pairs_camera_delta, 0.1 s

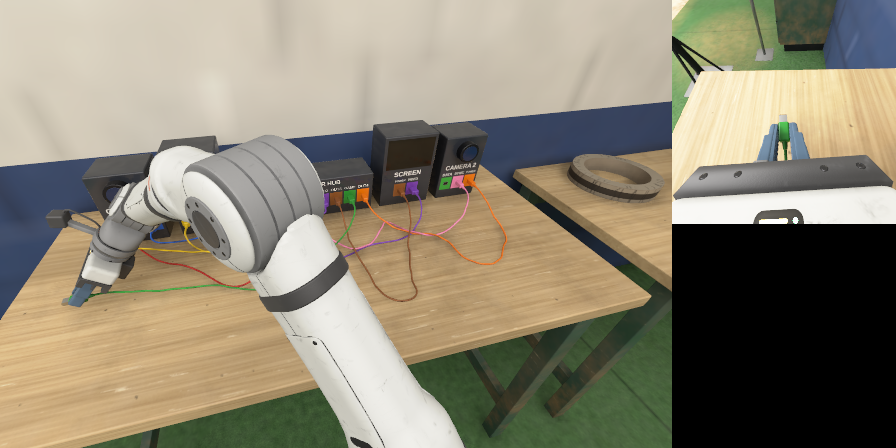R -480 133 596, -66 71 25, -34 -57 74, 15. Base. Head -12 38. Camera 530, 0 -79 -61

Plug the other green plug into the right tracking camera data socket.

position x=+6 y=-1 z=+0 grip=-15 | base forward=+0 left=+0 turn_left=+0.0 | head pan=+0.1 tilt=+0.0
